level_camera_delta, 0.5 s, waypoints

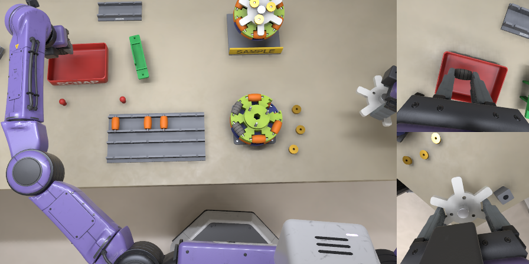R 456 796 321, 0 100 0, 46 0 89, 82. L -387 883 508, -3 97 25, 99 0 13, 35. Base. Camera 963, 0 96 29, 100 0 0

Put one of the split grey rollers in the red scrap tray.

R501500500500500500492 L504515501500500500492 B500500500
